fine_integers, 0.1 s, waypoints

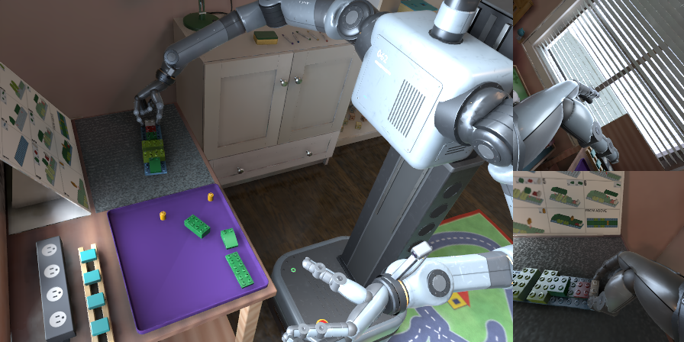R 576 -519 29, 7 52 -85, 93 -34 -14, 17, tips 17 24 124, 26 69 125, 6 45 63, -14 43 56. L 498 320 296, 78 -62 2, -62 -78 8, 96, tips 17 13 122, 29 -106 123, 6 -107 125, -18 -107 121. Base. Camera 731 543 849, -34 -63 -70, -92 38 10
57591,-51941,2925,-22282,-14962,-4980,1701,1658,2353,12360,2554,6917,12457,560,4490,6321,-1354,4260,5621,49816,31975,29629,18076,-5506,18024,9600,1685,1263,12196,2906,-10598,12349,560,-10691,12459,-1799,-10702,12099,0,0,0

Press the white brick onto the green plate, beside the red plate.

57613,-51999,2864,-22295,-14932,-4842,2597,1738,1710,12362,2657,7545,12457,560,4440,6821,-1354,4160,6071,49767,32007,29595,18058,-5664,17989,9600,1683,1261,12196,2905,-10594,12350,560,-10686,12460,-1800,-10705,12098,-4,-2,5
